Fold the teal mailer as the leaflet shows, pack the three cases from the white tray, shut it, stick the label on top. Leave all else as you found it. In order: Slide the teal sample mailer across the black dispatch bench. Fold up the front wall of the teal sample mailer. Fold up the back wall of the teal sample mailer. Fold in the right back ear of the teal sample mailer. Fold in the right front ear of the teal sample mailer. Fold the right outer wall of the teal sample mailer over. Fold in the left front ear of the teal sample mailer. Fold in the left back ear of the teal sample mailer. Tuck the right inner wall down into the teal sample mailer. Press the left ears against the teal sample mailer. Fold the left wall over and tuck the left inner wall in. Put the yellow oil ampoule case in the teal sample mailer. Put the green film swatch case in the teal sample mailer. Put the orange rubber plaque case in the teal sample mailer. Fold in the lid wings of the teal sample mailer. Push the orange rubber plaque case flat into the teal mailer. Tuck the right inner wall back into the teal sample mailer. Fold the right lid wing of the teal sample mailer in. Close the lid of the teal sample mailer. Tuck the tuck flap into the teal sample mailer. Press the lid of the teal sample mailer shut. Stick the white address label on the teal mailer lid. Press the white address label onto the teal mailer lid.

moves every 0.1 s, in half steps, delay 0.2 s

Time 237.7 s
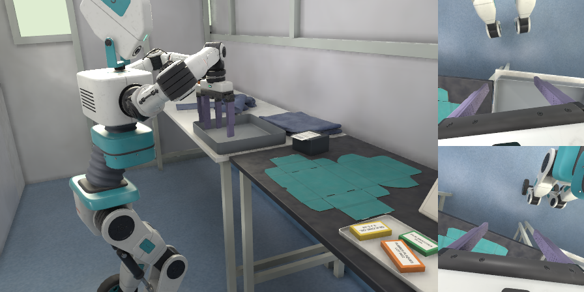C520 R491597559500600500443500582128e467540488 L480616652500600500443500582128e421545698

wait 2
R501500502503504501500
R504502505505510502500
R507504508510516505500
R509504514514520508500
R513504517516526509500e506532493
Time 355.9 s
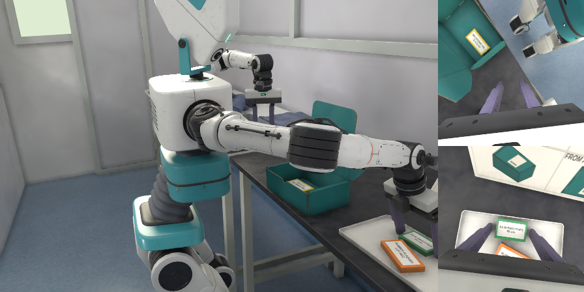C520 R616646455529595511537500407105e535561410 L532610584500600500400500509044e496544649

R500500500500500500490
R500500500500500500490
R500500500500500500490
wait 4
R500462500
R495428504
R469428526
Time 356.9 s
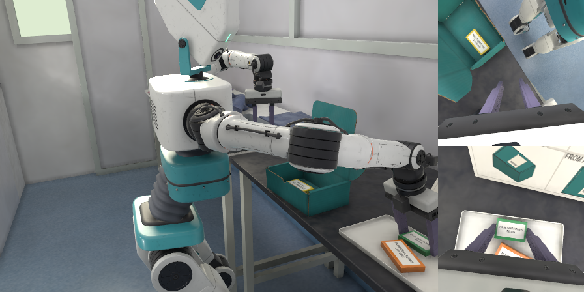C520 R616646455529595511537500407084e535561410 L532610584500600500400500509044e496544649

R443446549
R432456559498498501500
R430460564
R431464568501498502500
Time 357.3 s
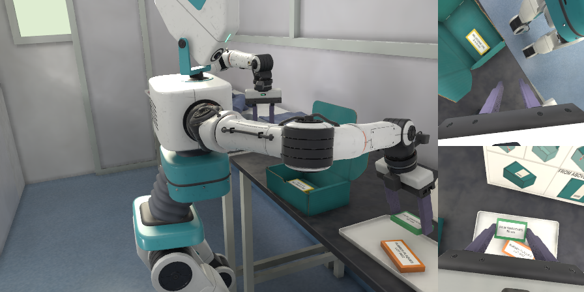C520 R610632461529595511536500407084e531559407 L532610584500600500400500509044e496544649

R433466572
R433470574501498502500e516476515
R437472577e523468521
R438478580501498502500
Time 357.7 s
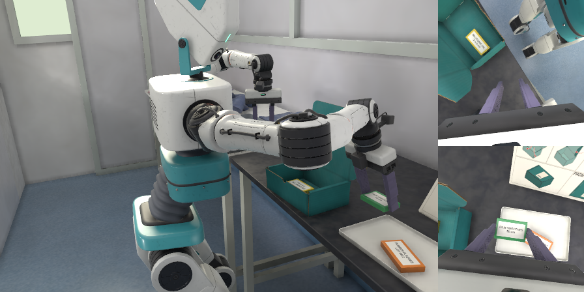C520 R595624475529595511538499407084e531557407 L532610584500600500400500509044e496544649

R440482582501496502500
R444486585
R445490588e546456562
R448496590
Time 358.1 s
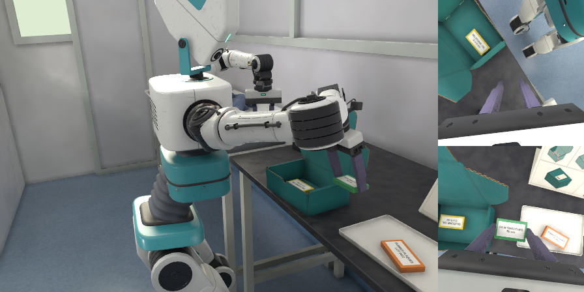C520 R583619490529595511539499408084e538550414 L532610584500600500400500509044e496544649

R452500590502498499500
R455504593503496501500
R460508594e541472600
R464512594
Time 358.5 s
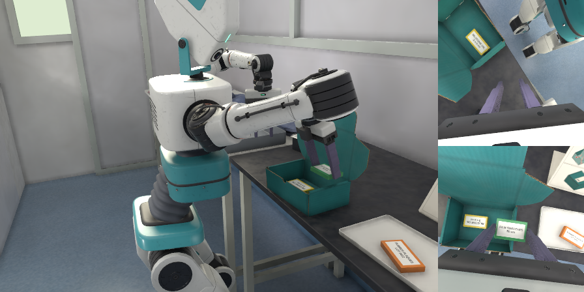C520 R570617512529595512540499408084e549541430 L532610584500600500400500509044e496544649

R466518593500498500500
R470530586
R477544570502498499500
R489566540
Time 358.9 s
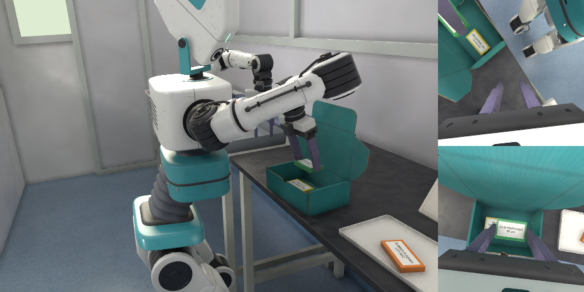C520 R561620533528595512541499409084e557536454 L532610584500600500400500509044e496544649

R498584511e517540528
R500578500e513536517
R499556498
R499528498
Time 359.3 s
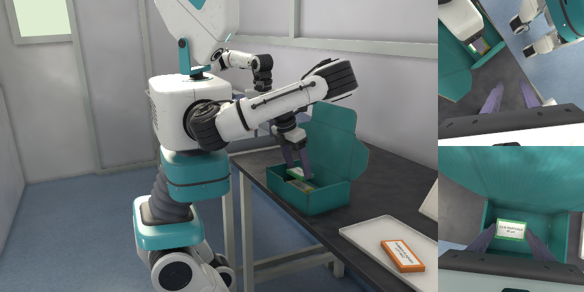C520 R558634543528595512542499409084e562543468 L532610584500600500400500509044e496544649

hold
R499508496
hold
R499508496499500503511
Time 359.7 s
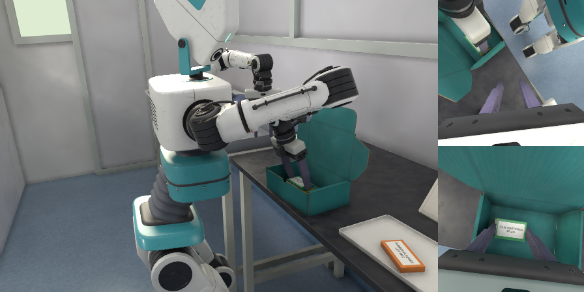C520 R558641543529595513542500409084e563546470 L532610584500600500400500509044e496544649

hold
hold
hold
R502496499499500503500
R500468500
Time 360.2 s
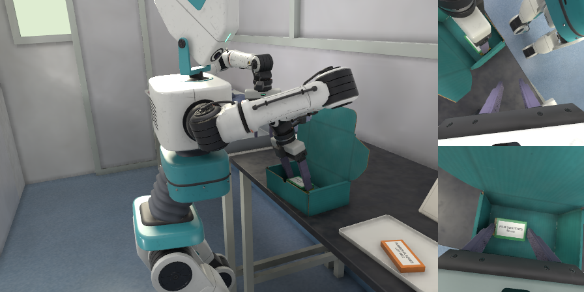C520 R558642543529595513542500409095e563547470 L532610584500600500400500509044e496544649

R500442500
R500434500
R502434495500498500485
R513444472500490500500e483470449
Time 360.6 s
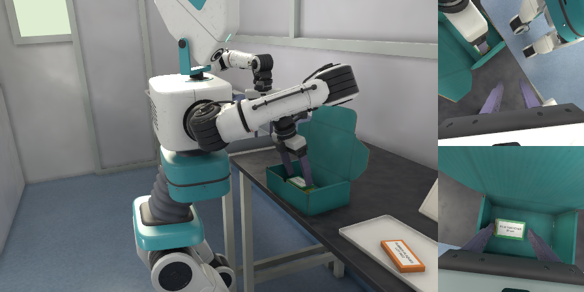C520 R558636543528595513542500409095e562543468 L532610584500600500400500509044e496544649

R525458446500482500481
R534476426500476500500
R538488413500472500500
R541494408498470501500
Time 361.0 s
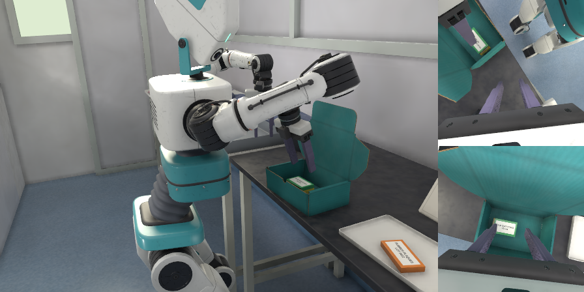C520 R561623537527595515548500412076e558538456 L532610584500600500400500509044e496544650

R540496406498468501500
R540500406498468501500e442538395
R541502408499468498500e437536410
R541502408499470498500
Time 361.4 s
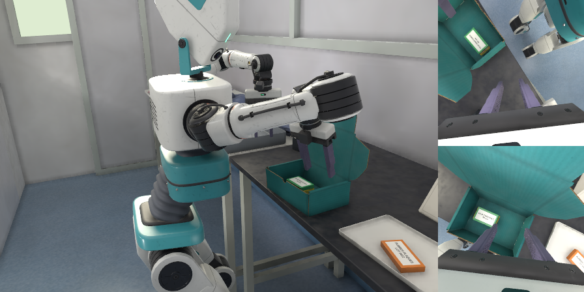C520 R569621519523595520565500424076e549545429 L532610584500600500400500509044e496544650

R540504406498470501500
R542508406498468501500
R541510408497468499500
R540510406497468499500
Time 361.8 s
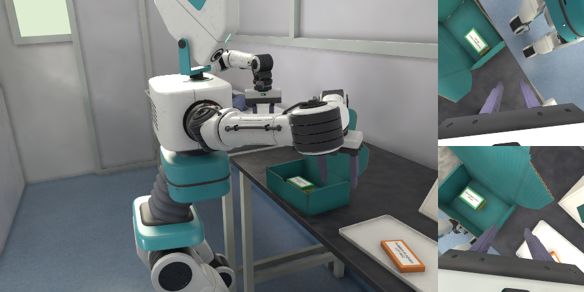C520 R578622496517595526582501443076e535554411 L532610584500600500400500509044e496544650

R541510408497468499500
R541514408498470501500
R540516406500470500500
R538518407499470498500e495502498
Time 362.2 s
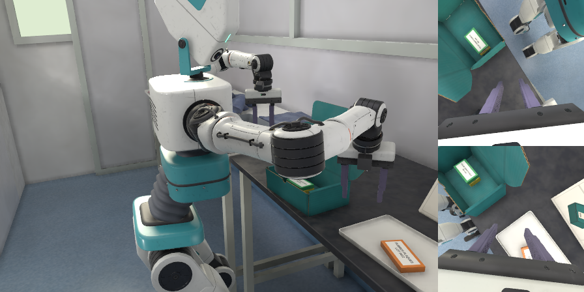C520 R587624476511595529594500465076e526561404 L532610584500600500400500509044e496544650

R538520407497468499500e505498502
R541520408497468499500e514494510
R537522416497472499500
R523512447499482498500
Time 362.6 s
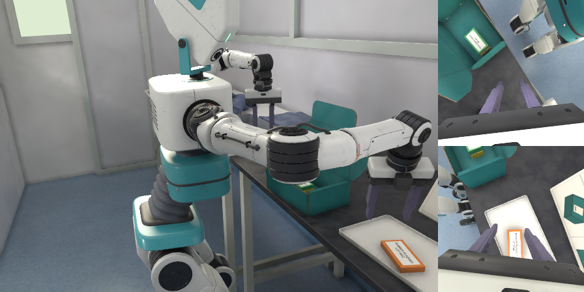C520 R595627458505595531599501484076e525562403 L532610584500600500400500509044e496544650

hold
R502500499497500499500
hold
R500506500500500500497
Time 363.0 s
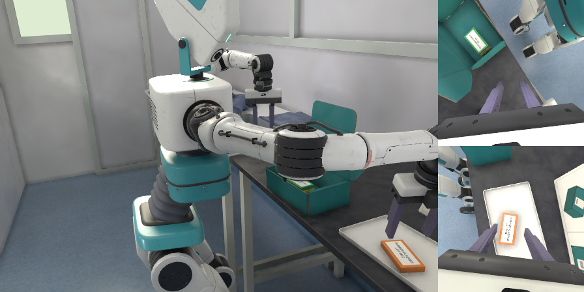C520 R601631443499595532600500501076e528561405 L532610584500600500400500509044e496544649

R495538493500498500500
R491570488500496500500
R493572492
R497556497
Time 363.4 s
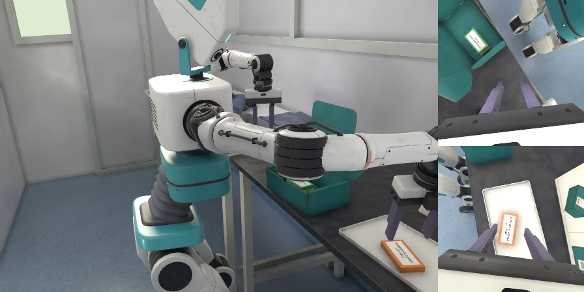C520 R600634443499595531600500502073e528562405 L532610584500600500400500509044e496544649

R500530500
hold
hold
R500498500499500498460
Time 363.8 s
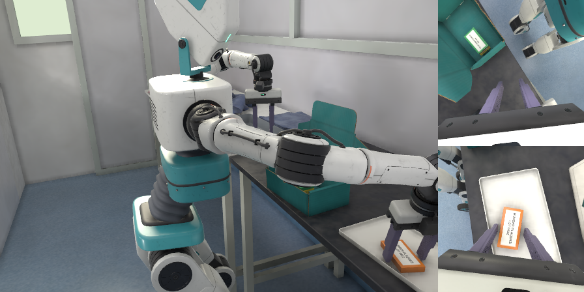C520 R599646442499595531600500503073e529564405 L532610584500600500400500509044e496544649

R500500500500500500460
R500500500500500500460
hold
R500500500500500500460
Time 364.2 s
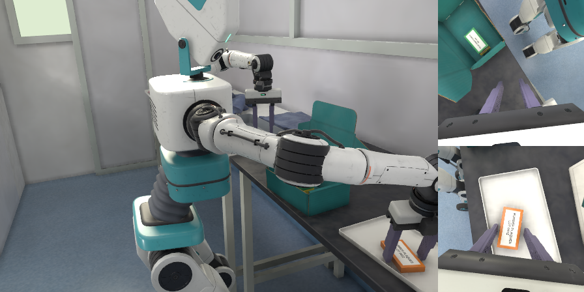C520 R600646442499595531600500503073e529565405 L532610584500600500400500509044e496544649

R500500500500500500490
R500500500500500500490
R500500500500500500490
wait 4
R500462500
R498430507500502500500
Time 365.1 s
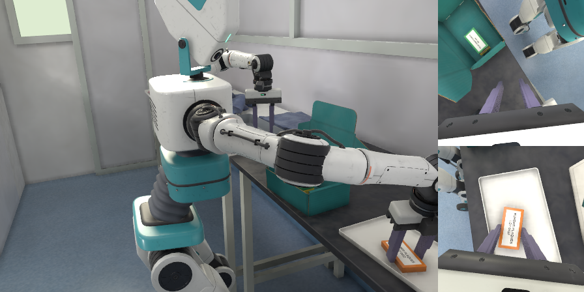C520 R600646442499595531600500503055e529565405 L532610584500600500400500509044e496544649

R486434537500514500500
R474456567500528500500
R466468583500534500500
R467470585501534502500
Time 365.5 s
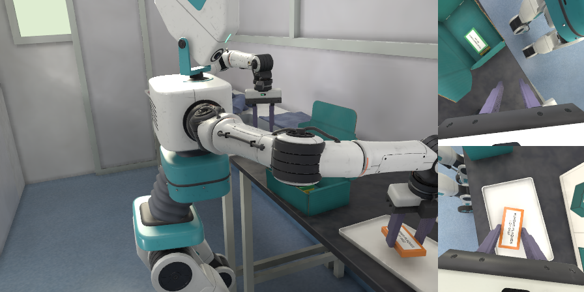C520 R598636445501595531600500498056e526563403 L532610584500600500400500509044e496544649

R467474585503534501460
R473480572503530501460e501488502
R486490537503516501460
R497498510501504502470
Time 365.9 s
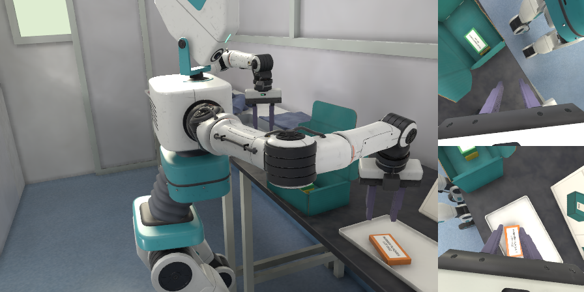C520 R592630461508595529597499476045e523563402 L532610584500600500400500509044e496544649

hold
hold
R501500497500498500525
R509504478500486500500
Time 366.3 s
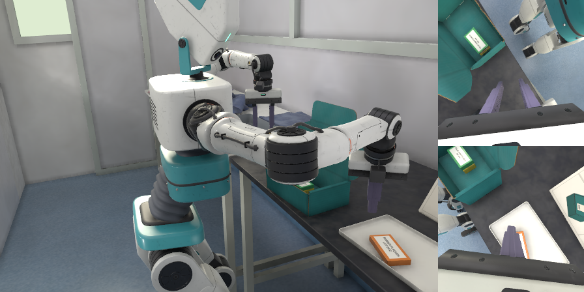C520 R590628468510595528594500466000e524562402 L532610584500600500400500509044e496544649

R518506455500474500540
R520508446500468500540
R520508446502468499540
R520508446500468500540
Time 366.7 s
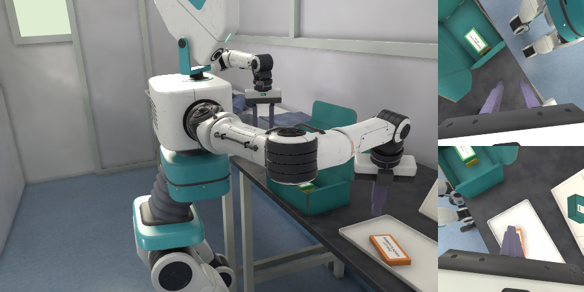C520 R591628463507595529597500476004e524562402 L532610584500600500400500509044e496544649

R519508448500470500530
R512506468500482500500
hold
hold
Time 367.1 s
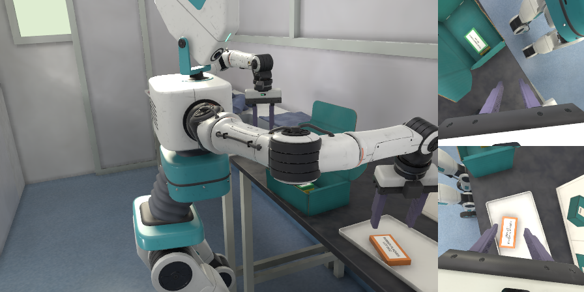C520 R596630452500595531600500499074e526562403 L532610584500600500400500509044e496544650

hold
R493538494
R486574490
R489574493
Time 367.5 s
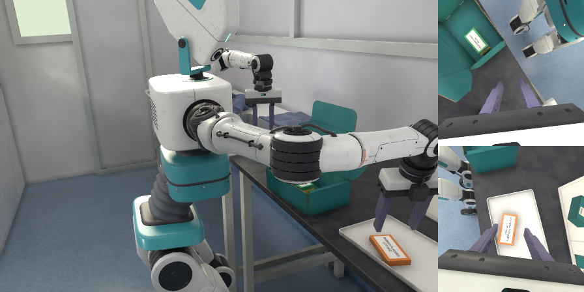C520 R596630450499595531600500502074e526562403 L532610584500600500400500509044e496544649

R497554499
R500530500
hold
hold
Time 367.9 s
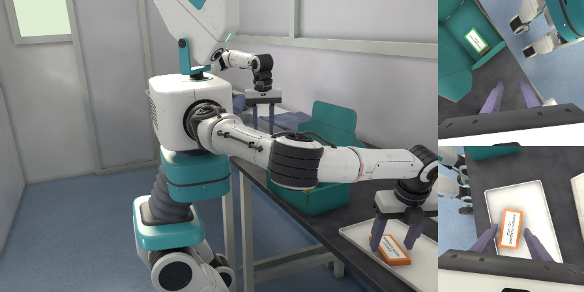C520 R594645449499595531600500502074e526565403 L532610584500600500400500509044e496544649

R500498500500502500460
R500500500500500500460
R500500500500500500460
hold
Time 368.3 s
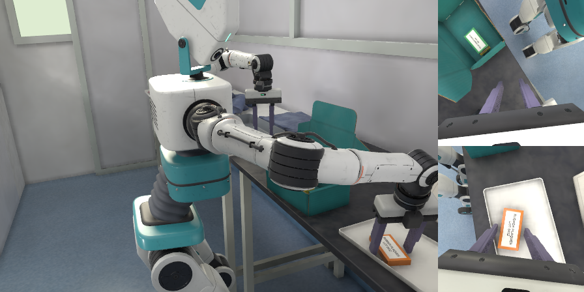C520 R594646449499595531600500501074e526565403 L532610584500600500400500509044e496544649

R500500500500500500460
R500500500499500498490
R500500500500500500490
R500500500500500500490
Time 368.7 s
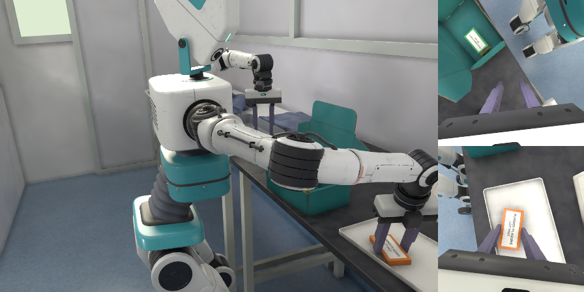C520 R594646449499595531600500501055e526565403 L532610584500600500400500509044e496544649

hold
hold
hold
hold
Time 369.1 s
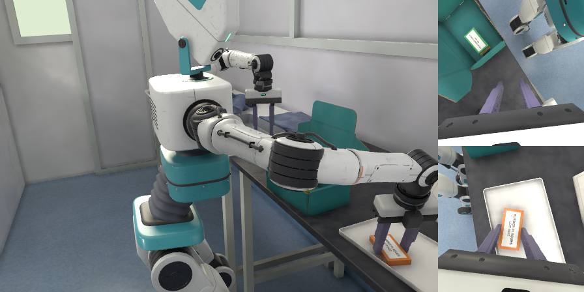C520 R594646449500595531600500501055e526565403 L532610584500600500400500509044e496544649

R500462500
R498430505500502500500
R489434534500514500500
R479456563500528500500
R473468576500534500500e491490499
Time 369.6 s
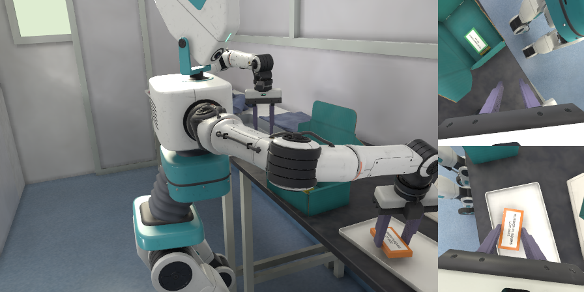C520 R594638449500595531600500500055e524564402 L532610584500600500400500509044e496544649

R473470578501534502500
R473472578503534501500
R473476576503534501500
R473478576502534499500
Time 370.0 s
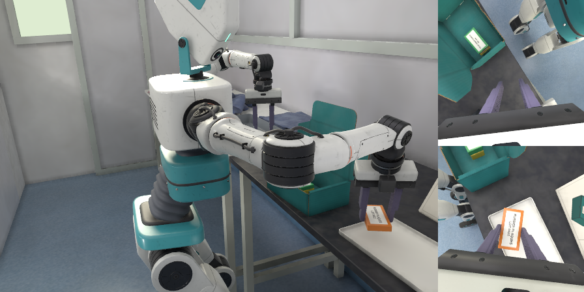C520 R589630465508595529597499477055e523563401 L532610584500600500400500509044e496544649

R471480577501534502500
R471482577501534502500
R473486576501536502500e541468530
R473488576502536499500e547464540
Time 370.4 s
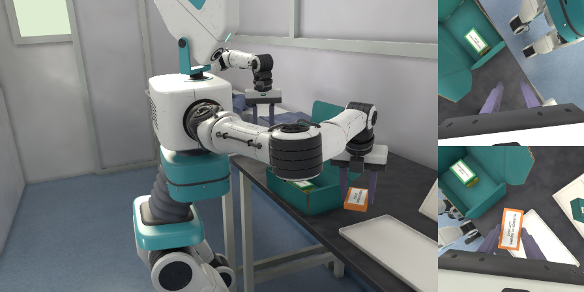C520 R584626479514595527590499456055e527560404 L532610584500600500400500509044e496544649

R472488574502534499500e549464546
R470492575503534501500e553462557
R472496574501534502500
R472498574500534500500
